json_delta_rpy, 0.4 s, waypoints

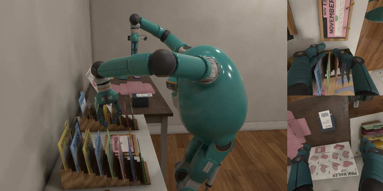R 387 -343 367, 1 0 -100, 0 100 0, 126, tips 0 -75 146, 12 74 147, -12 74 147. L 442 319 165, -20 -3 -98, -97 -12 20, 17, tips 0 2 142, 12 -32 147, -12 -32 147. Base. Camera 285 1313 576, 2 -96 -28, -100 -3 1

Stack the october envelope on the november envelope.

{"right": {"position": {"x": -0.1, "y": -0.1, "z": 0.2}, "rotation": {"roll": -0.1, "pitch": 0.0, "yaw": 0.0}}, "left": {"position": {"x": -28.1, "y": 90.5, "z": 22.3}, "rotation": {"roll": 2.9, "pitch": -20.5, "yaw": -0.1}, "thumb": {"thumb_x": 0.0, "thumb_y": -0.1, "thumb_z": 0.0}, "index": {"index_x": 0.0, "index_y": -0.1, "index_z": 0.3}, "middle": {"middle_x": 0.0, "middle_y": -0.3, "middle_z": 0.5}}}
